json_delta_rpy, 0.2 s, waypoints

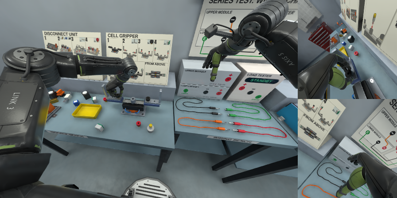R 555 -201 302, 0 0 -100, 100 0 0, 96, tips 15 -12 123, 21 106 124, 4 106 125, -13 107 122, -28 104 102. L 531 270 123, 0 0 -100, 6 -100 0, 19, tips 16 -28 124, 23 -62 124, 7 -62 124, -10 -40 61, -21 -39 55. Base. Camera 106 10 531, 71 11 -70, 15 -99 0

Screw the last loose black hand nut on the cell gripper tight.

{"right": {"position": {"x": -0.1, "y": 0.4, "z": 0.3}, "rotation": {"roll": -0.1, "pitch": 0.0, "yaw": 0.0}}, "left": {"position": {"x": -0.8, "y": 1.4, "z": 0.1}, "rotation": {"roll": -0.2, "pitch": 0.5, "yaw": -26.6}, "grip": 0.04, "thumb": {"thumb_x": 1.2, "thumb_y": -22.5, "thumb_z": -7.5}, "index": {"index_x": -1.0, "index_y": 8.4, "index_z": -3.0}, "middle": {"middle_x": -1.0, "middle_y": 9.0, "middle_z": -4.0}, "ring": {"ring_x": 0.0, "ring_y": -0.5, "ring_z": -2.6}, "little": {"little_x": 0.2, "little_y": 0.0, "little_z": -1.4}}, "base": {"forward": 0.1, "left": 0.1, "turn_left": 0.0}}
